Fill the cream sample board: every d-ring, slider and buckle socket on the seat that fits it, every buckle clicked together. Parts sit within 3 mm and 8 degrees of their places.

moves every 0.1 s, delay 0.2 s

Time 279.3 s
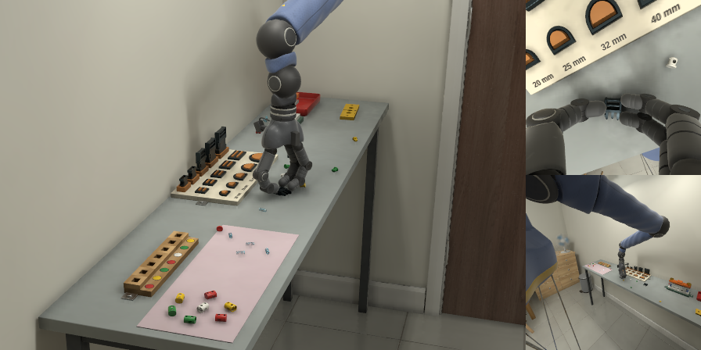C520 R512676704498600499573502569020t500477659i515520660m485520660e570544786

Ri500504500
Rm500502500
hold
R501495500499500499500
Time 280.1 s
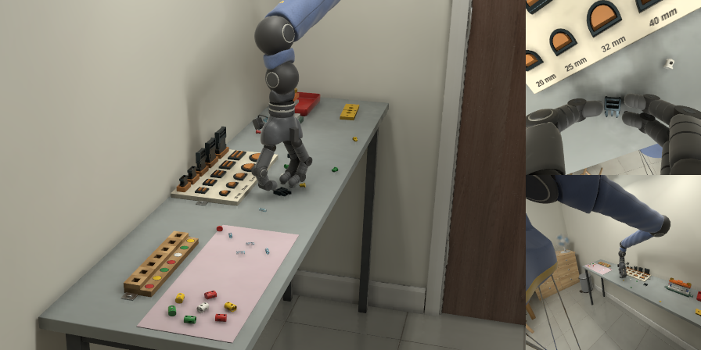C520 R512673705501600496572502569029t500473659i515525660m485525660e570543787

R496488504494500493500
R499498501497500496500
R501499500m500501500
hold
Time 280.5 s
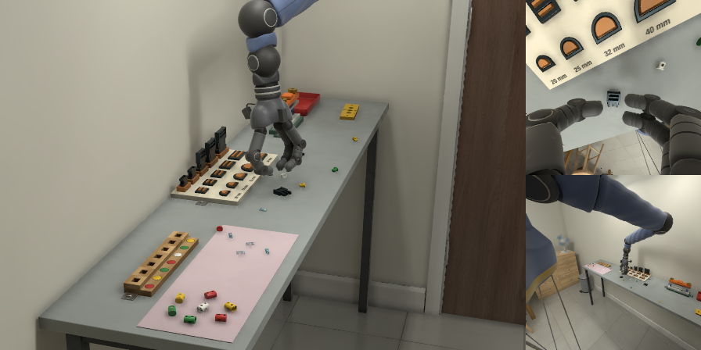C520 R510666706513598486572501569030t500473659i515526660m485525660e570540789

hold
hold
R501504500
R501510500
R501517500
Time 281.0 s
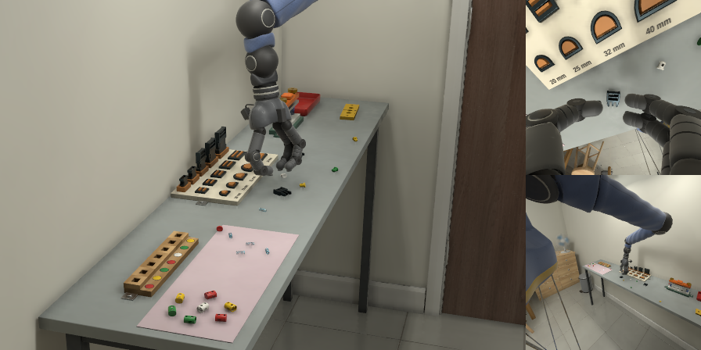C520 R510666706514598485572500569031t500473659i515526660m485526660e570540789

R501521500
R501517499499500501500
R501510499
R502504501
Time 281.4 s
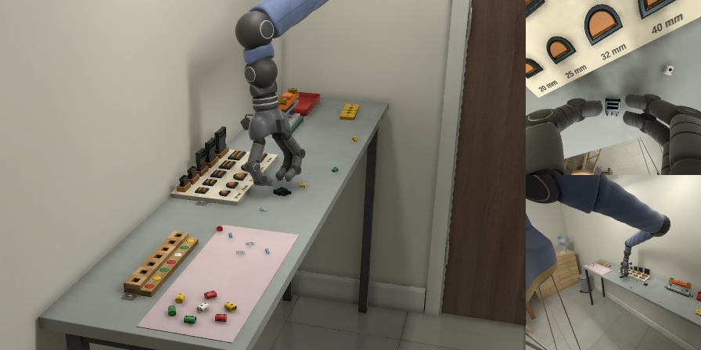C520 R510674707515598485572500569031t500473659i515526660m485526660e570544786

hold
hold
R501498499t500505500i500496500m500495500
Ri500495500
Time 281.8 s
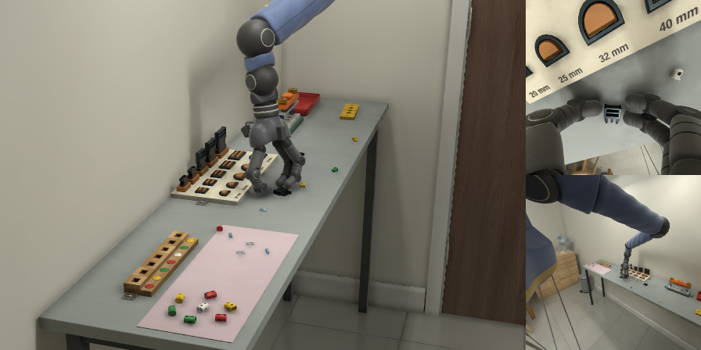C520 R510677707514598484572501569031t500473659i515526660m485526660e570545786

Rt500505500i500495500m500495500
Rt500503500i500495500m500495500
Rt500499500i500495500m500499500
Ri500499500m500499499
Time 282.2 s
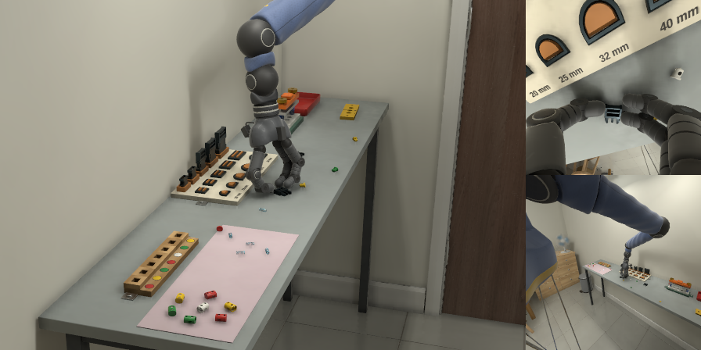C520 R510677707514598484572501569022t500477659i515522660m485522660e570545786

Rt500501498i500499499m500497498
Rt500503498i500499499m500496498
Rt500504499i500498499m500496499
R501497500t500503499i500498499m500496499
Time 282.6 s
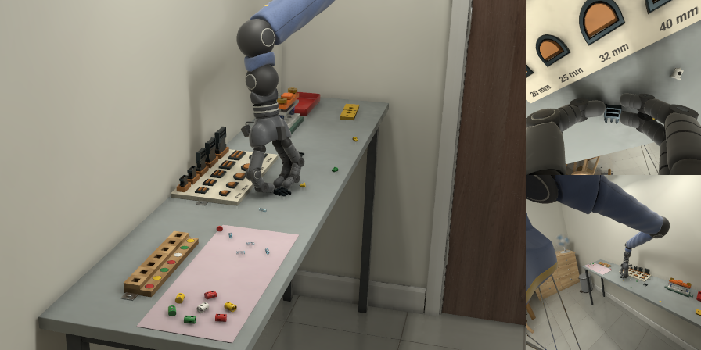C520 R510677707514598484572501569021t500477659i515519660m485520660e570545786

Rt500504498i500498499m500495498
R501497499t500504498i500498499m500494497
R501496499t500505498i500498499m500493497
R501493500i500498499
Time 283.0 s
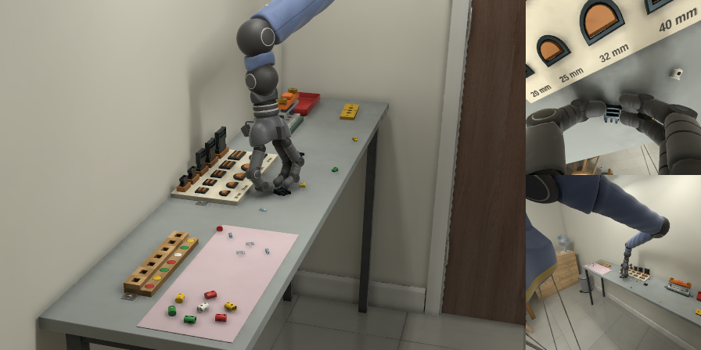C520 R510677707514598484572501569018t500478658i515517659m485521661e570545786

R501489500t500506498i500498500m500492497
R502482500i500498499m500491496
R502477500t500507497i500497500m500490496
R502480500
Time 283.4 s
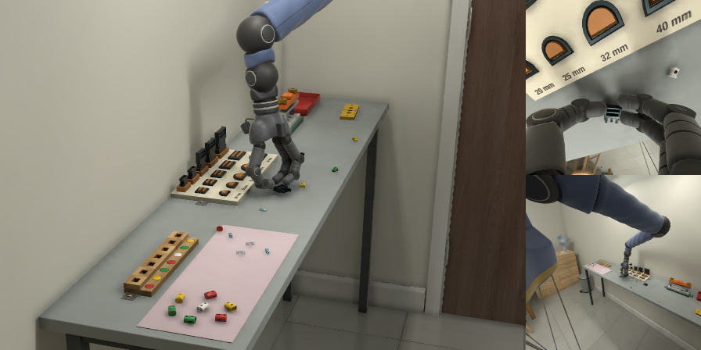C520 R510674707514598484572501569017t500478658i515515658m485521661e570544787

R501487499t500508497i500497500m500488495
R501493499
Rt500509496i500497499m500486494
hold
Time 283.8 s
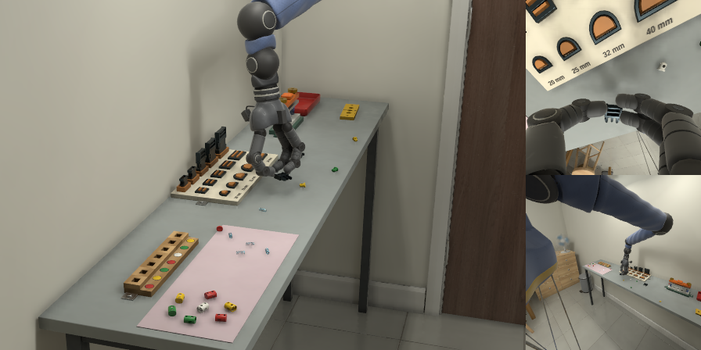C520 R510667707513598484572501569015t500479658i515512658m485521662e570541790

Rt500508496i500499500m500487494
R501497499m500485493
R499491499501499502500t500511495i500498499m500483492
R495486498503498506500t500511494m500483491
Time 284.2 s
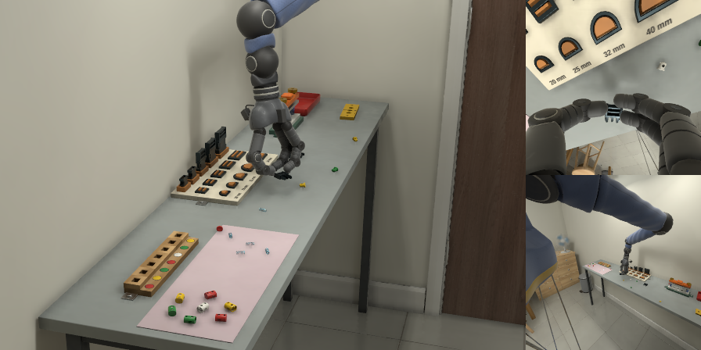C520 R510666707514598484572501569013t500480659i515509657m485522662e570540790

R487484496506494515500t500512494i500496499m500482491
R479484493510490525500i500498499
R472484491514487530500e497493499
R469485490517486533500t500509495i500501500m500483491e494496493
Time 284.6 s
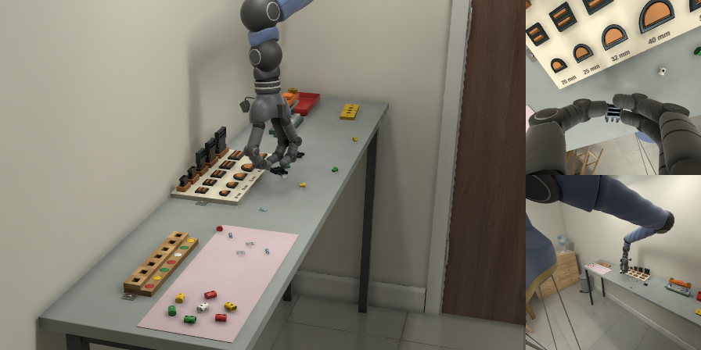C520 R506662706503599489568506573012t500480659i515508656m485522663e570538791

R467486490520487533500t500508496i500502501m500484492
R467487490522488533500
R469488490522489531500t500507496i500502501m500485492
R473489492522491527500
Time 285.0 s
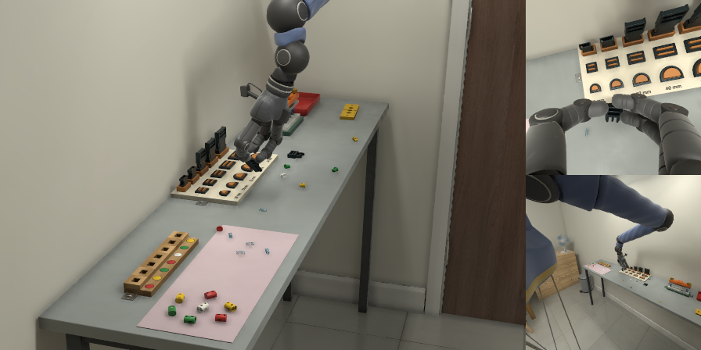C520 R491656703458590509547513587011t500481659i515507656m485522663e568536788

R475490493521493524500t500507497
R474493493521494524500m500484492
R469498495522496523500e476494453
R465501497522497522500e475495442
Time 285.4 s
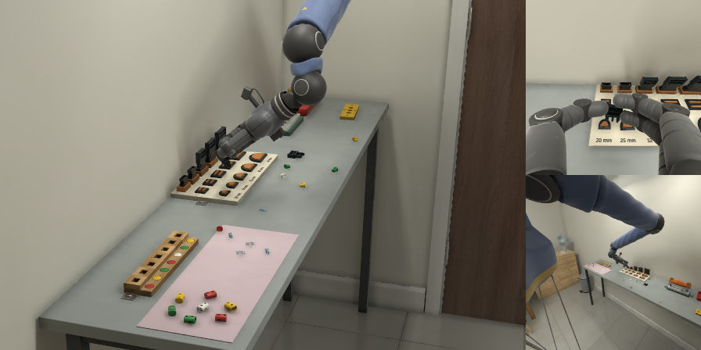C520 R477651699425561525531499595012t500481659i515509657m485522663e563540777

R466507501517498517500e479498444
R469511504510499512500e486504452
R479510504505499506500e493506469
R490505502
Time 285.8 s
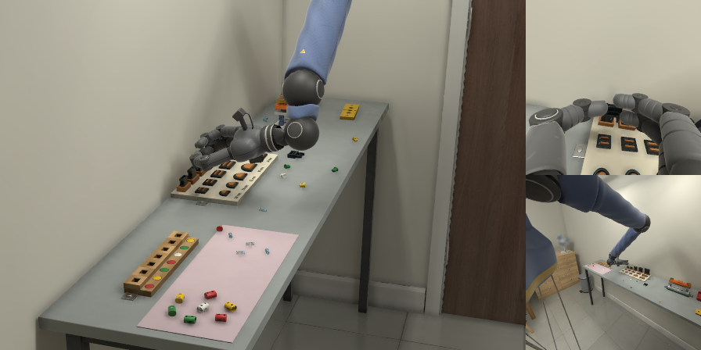C520 R462652699410527535530480593013t500480660i515509657m485521663e554539756

R497501501
hold
hold
R501500500500500501500
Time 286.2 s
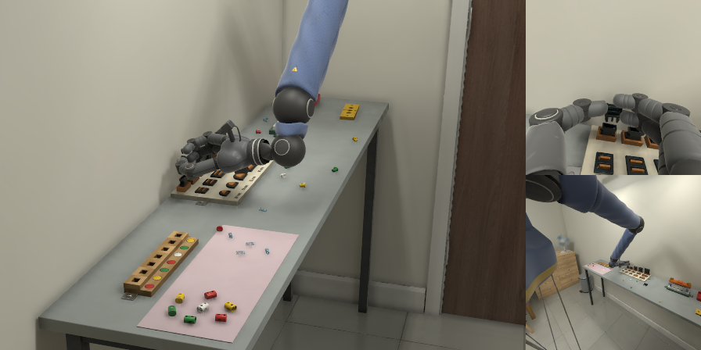C520 R455655700409520535531478593013t500480660i515509657m485521663e553540748

R502501500
R503502500500499501500
R502501500
R502501500
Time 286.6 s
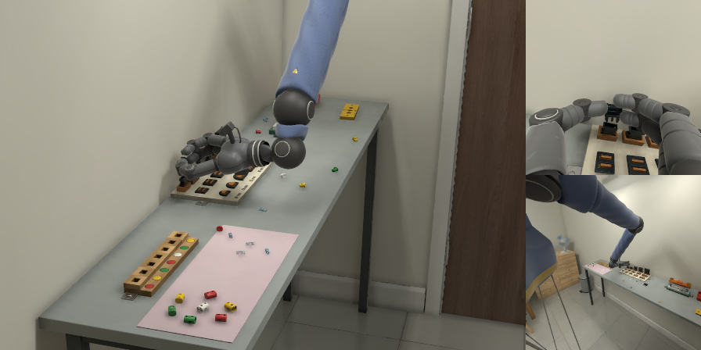C520 R456656700408520535531478593013t500480660i515509657m485521663e553541747

R502502500500500501500
R501502499499500501500
hold
R501500500495500501500
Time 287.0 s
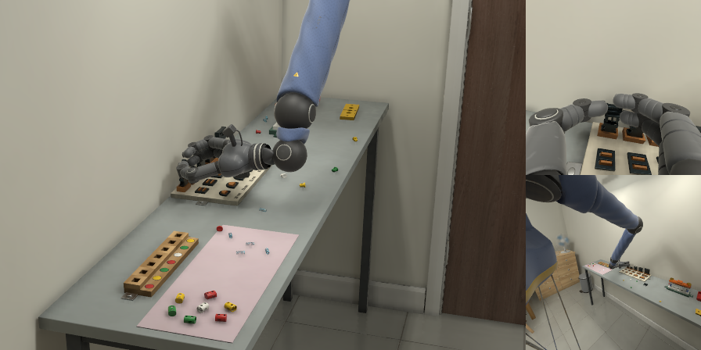C520 R456658700408519534530478593013t500480660i515509657m485521663e552541746

R502501503491500503500
R503500504490500503500
R503500504492499503500
R502499502495500502500
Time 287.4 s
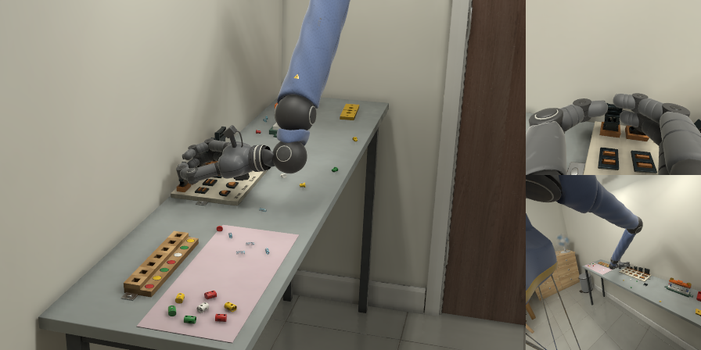C520 R456659700408519533531487594013t500480660i515509657m485521663e552541746

hold
R502498500500500500500
hold
R501498500
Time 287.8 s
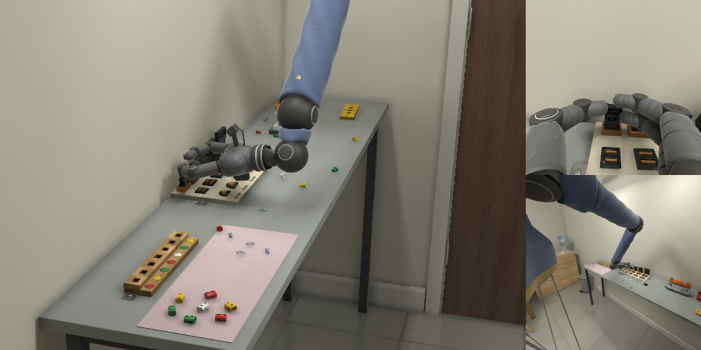C520 R456659701407519531531495595013t500480660i515509657m485521663e552540747

hold
R501499499
R501501499t500507497m500484491
R502504500
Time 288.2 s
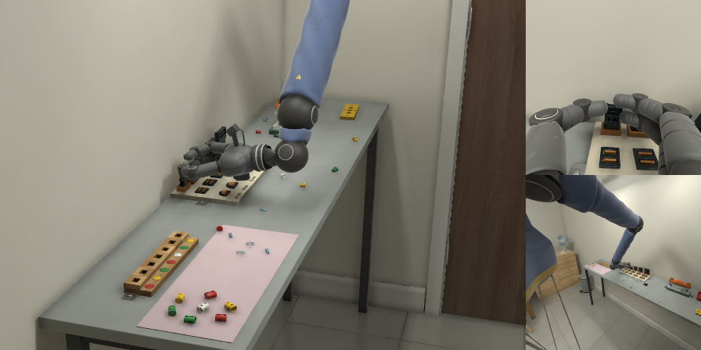C520 R456660701407519531531495595013t500480660i515509657m485521663e552539747

R502505500
R501504499
R501503499
hold
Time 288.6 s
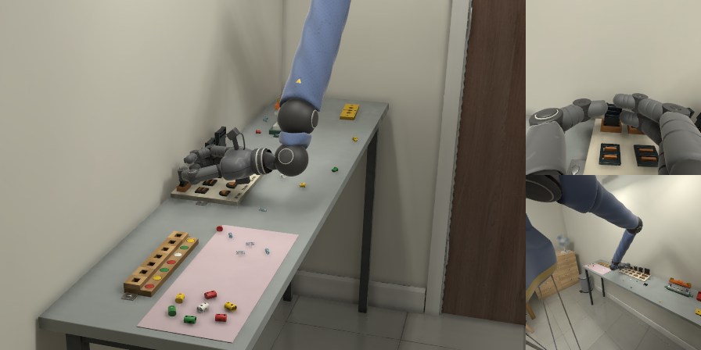C520 R456662701407519531531495595013t500480661i515509657m485521662e552541746

hold
R500500499
R501497499
R501493499
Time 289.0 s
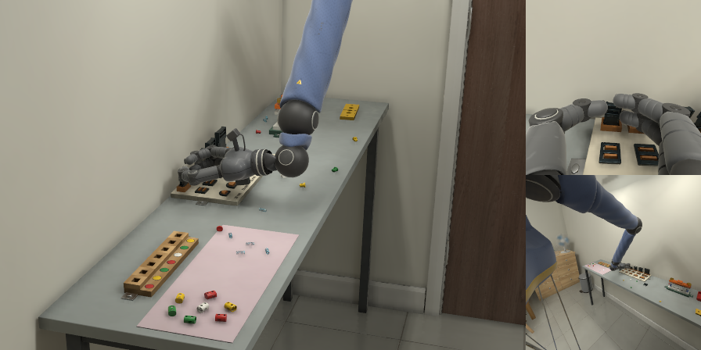C520 R456663702407519531531495595013t500479661i515509657m485521662e553542745

R501491499
hold
hold
Rm500486493
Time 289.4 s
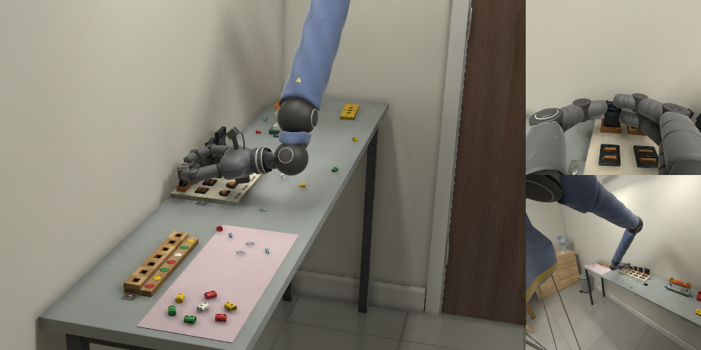C520 R456661702407520531530495595013t500479661i515509657m485520662e552540746

R501498499i500501501
Rt500506496m500489494
R501500499t500502499i500501500m500496498
R501502499t500499500m500501500
R501503499t500498500i500502499m500502500
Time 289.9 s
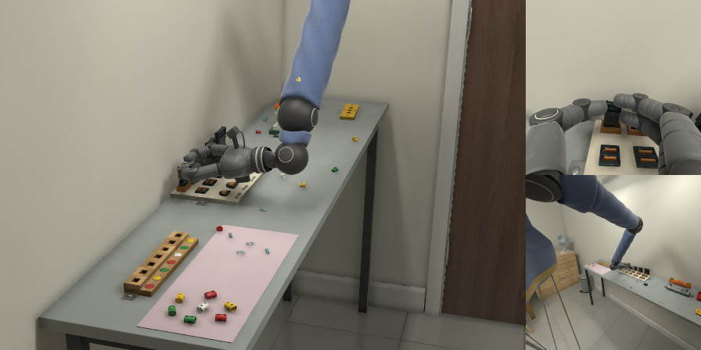C520 R456661701407519531531495595013t500479661i515509658m485520662e552540746

R502502499t500496500i500503500m500504500
R502501500t500494500i500510501m500507500
R502499500t500495498i500512502m500506499
R505495499i500511502m500502499
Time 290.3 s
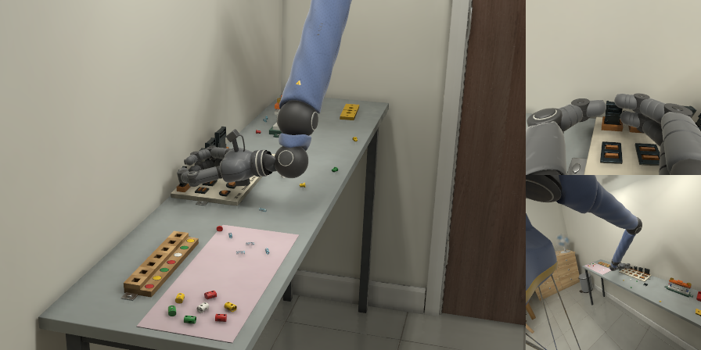C520 R456663701407519531531495595018t500476661i515512657m485523662e552542745

R511492497t500499498i500507502m500499499
R523486494500500499500t500500499
R534480494499500498500t500499500i500504501m500500499
R538482506497500493500t500497500i500505501m500503500
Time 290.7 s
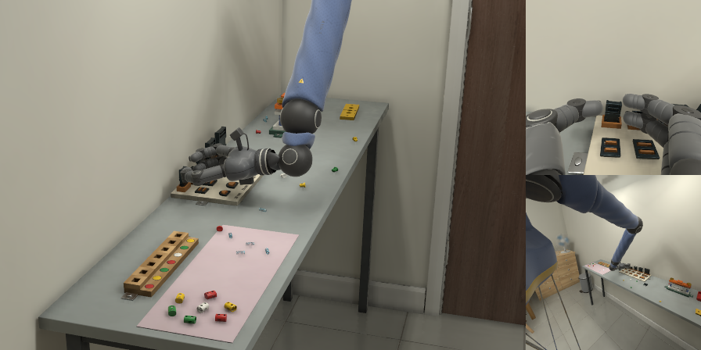C520 R460661700407520531530495595030t500473659i515523659m485526661e552541746

R537488520495500486500i500504500m500503500
R532494529493501483500
R526498533492501482500i500501500
R522500534493500481500
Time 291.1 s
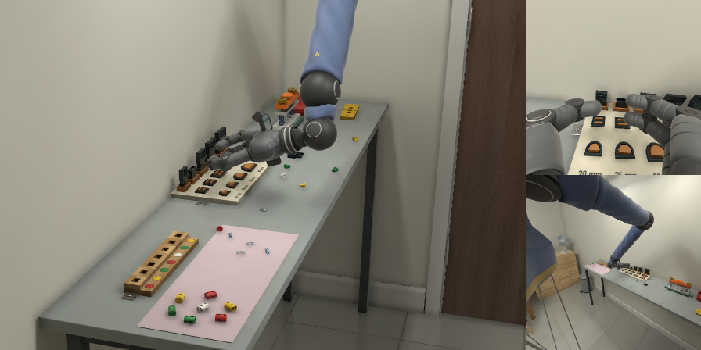C520 R476655705411535529530496595035t500470659i515528660m485528660e556535764

R525501540491500477500
R530502548489501472500
R533501555489501469500
R534501556489502469500
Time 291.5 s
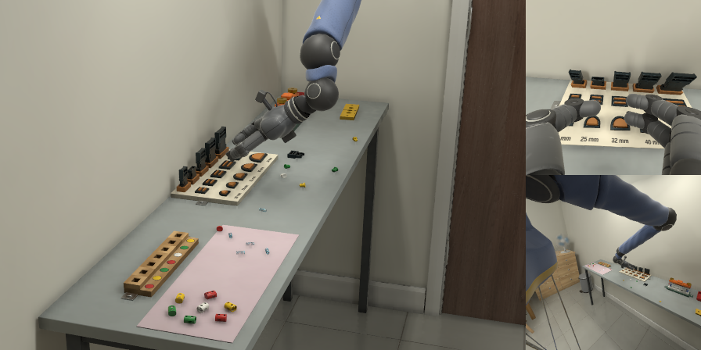C520 R486657721428565523529498596036t500469659i515528660m485528660e570535792

R534503556489502468500
R533504555489502467500
R533503555489503467500
R533503555489503468500e507490509
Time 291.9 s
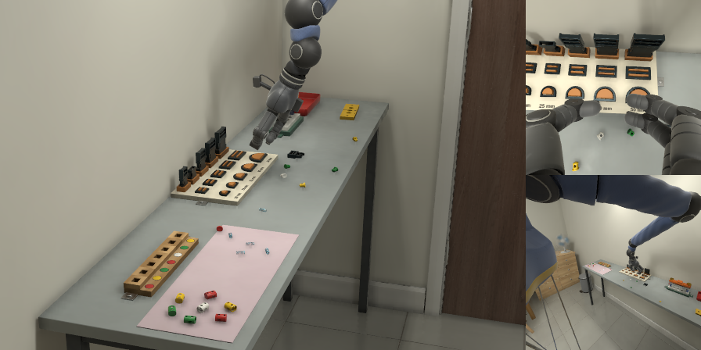C520 R502660745465593511530500595036t500470659i515528660m485528660e583524812

R530504549490502471500
R525504541492501476500
R517506527495501483500
R510508514498501491500
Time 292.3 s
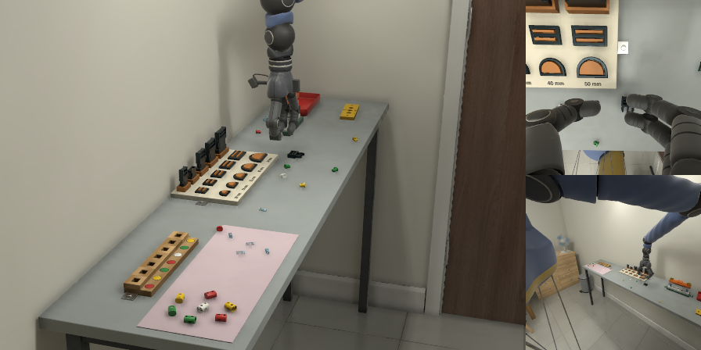C520 R515663767507600497533501594036t500470659i515528660m485528660e588519818

R505506505500501496500
hold
hold
hold
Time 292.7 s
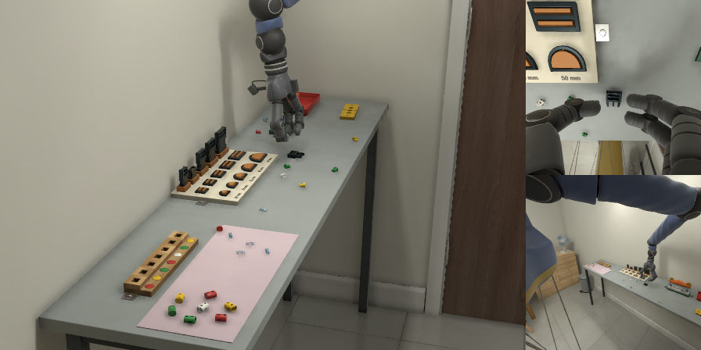C520 R519666772519598493534500594036t500470659i515528660m485528660e586522816

R501501500
R501505500
R501511500500499500500
R501516500
R501517500
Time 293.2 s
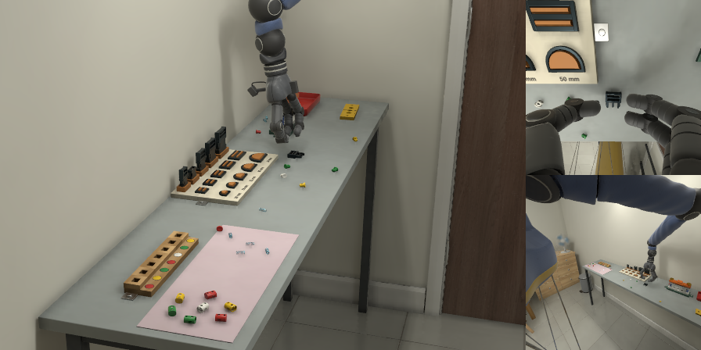C520 R519667772520598493534500594036t500470659i515528660m485528660e586522815

R502516499
R502510500
R501505500
hold
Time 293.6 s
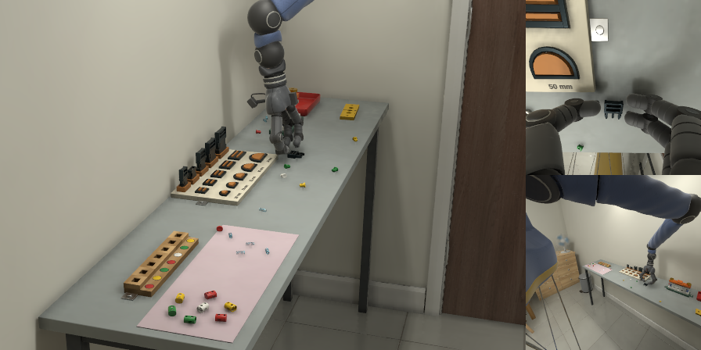C520 R519675772520598493533500594036t500470659i515528660m485528660e584526812

R502499499
Rt500505500i500496500m500495500
Rt500506500i500495500
Ri500495500m500495500
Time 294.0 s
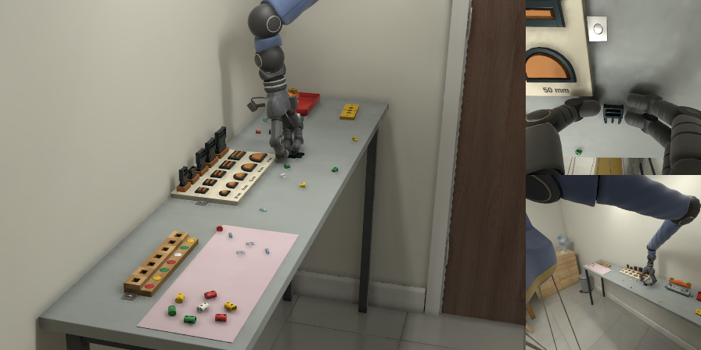C520 R519677772520598493533500594036t500470659i515528660m485528660e583527812

Rt500503500i500495500m500495500
R501498500t500497500i500495500m500499500
Rt500499499i500499500m500498499
Rt500501498i500499499m500497498
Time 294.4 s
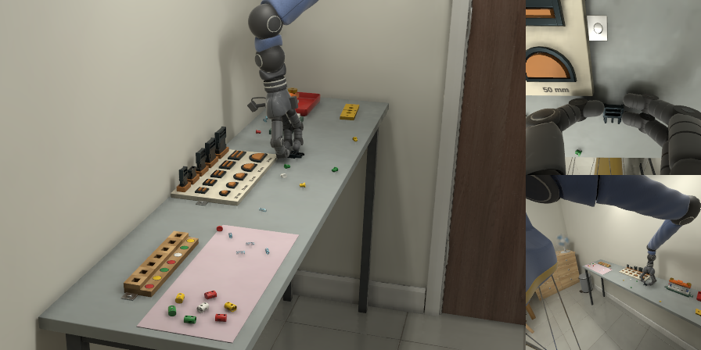C520 R519677772520598493533500594026t500475659i515523660m485524661e583527812

R501498499t500504498i500499499m500496498
R501497499m500497499
R501496500m500496499
R502496500t500503500i500498500
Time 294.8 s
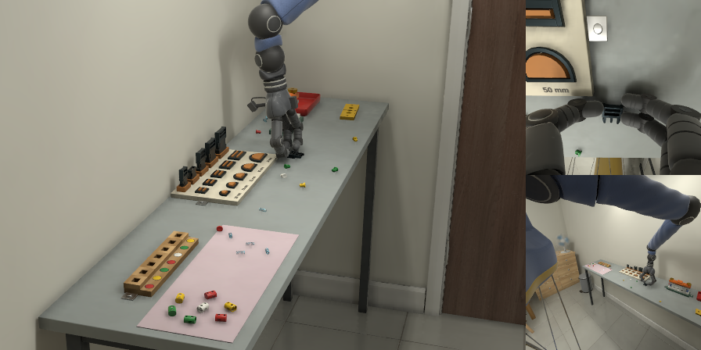C520 R519677772520598493533500594025t500474658i515521659m485522660e583527812

R502493499t500504499m500495498
R501489499i500497499m500494498
R501482500t500505498m500493497
R501476500t500506498i500497499m500492497
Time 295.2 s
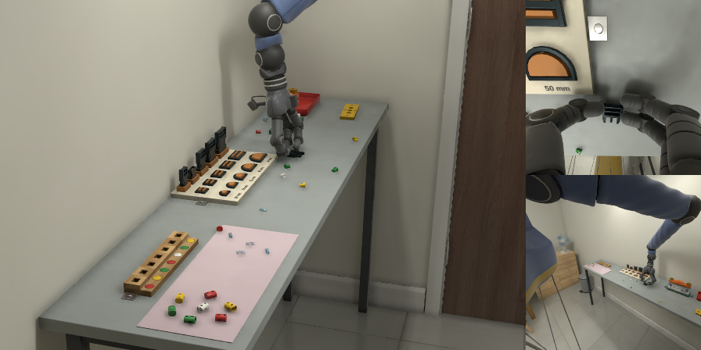C520 R519676772520598493533500594023t500475658i515519659m485523660e584526812

R501479500
R501487500t500507497i500498499m500491496
R501494500t500507497i500498499m500490496
R501497499t500508497m500489496
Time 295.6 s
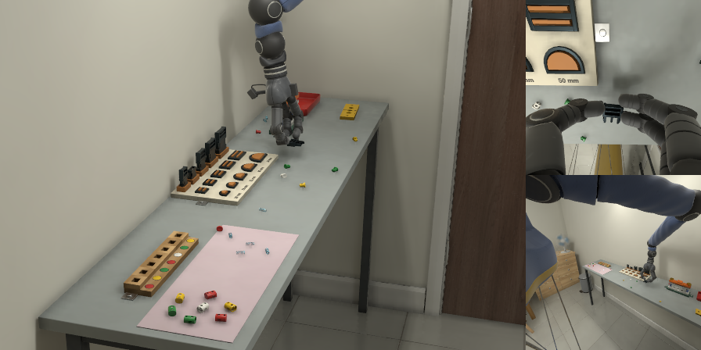C520 R519668772519598493533500594021t500476658i515516658m485523661e586523815

hold
Rt500509496i500497499m500487494
R501497499t500509496m500486494
R499491497500500502500i500497499m500485493
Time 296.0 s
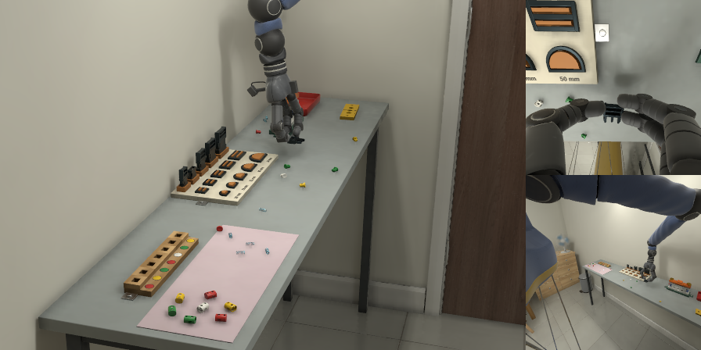C520 R519667772520598493533500594020t500477659i515514657m485524662e586522815

R496486492501499505500t500510495i500497500
R488484480504498513500t500511495m500484493
R479485469507497521500i500498499m500483492
R472485460510496528500t500512494i500498499m500482491e500495501
